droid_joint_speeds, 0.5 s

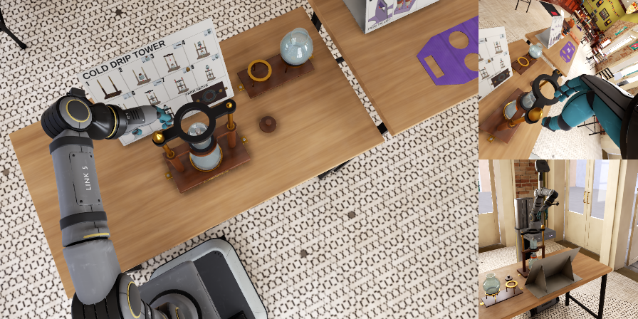R joints 1 14 -12 77 -34 85 85, 459 -185 440, 0 0 -100, -11 -99 0, 44, tips 12 11 104, 18 67 105, 4 68 105. Torso joints 572. Base. Camera 134 -228 1210, 21 -12 -97, -48 -88 0

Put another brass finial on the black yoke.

[0.01, 0.00, 0.00, 0.00, 0.00, -0.01, -0.01, 0.46, 0.000, 0.000, 0.000, 0.000, 0.000, 0.000, 0.000, 0.000, 0.000, 0.000, 0.000, -0.084, 0.000]
